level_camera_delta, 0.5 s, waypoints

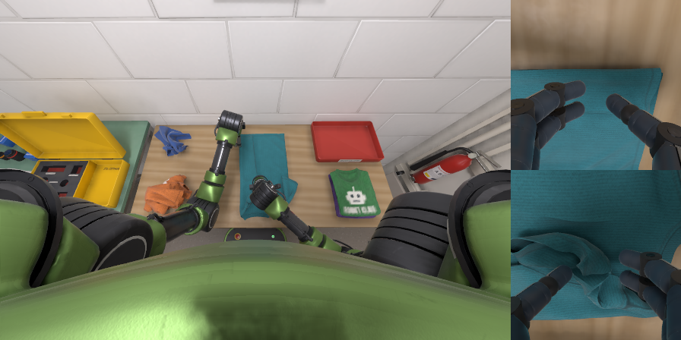R 21 790 222, 0 100 -1, 11 -1 -99, 45, tips 0 -32 146, 12 30 147, -12 31 147. L -87 727 485, 0 100 0, 4 0 100, 20, tips 0 19 146, 12 -18 146, -12 -18 146. Base. Head 0 66. Camera 839, 0 91 40, 100 0 0

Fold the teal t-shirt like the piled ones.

R497521500500500500500t500500500i500500500m500500500 L500500500t500500500i500500500m500500500 B500500500
